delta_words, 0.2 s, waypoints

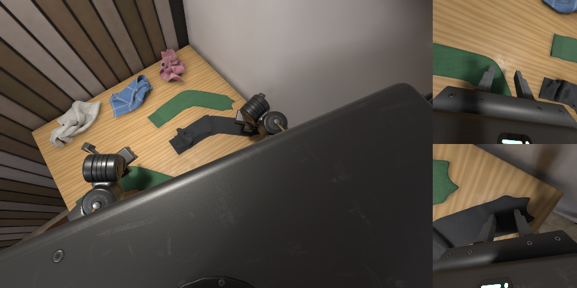R 136 735 384, 5 97 22, 97 0 -23, 40. L -327 656 201, -21 91 37, 75 -9 65, 42. Base. Head -24 68. Camera 1573, 0 93 38, 100 0 0

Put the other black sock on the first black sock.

R down 4 away 2 tipaway 1 ccw 1 close 10 L away 1 B500500499
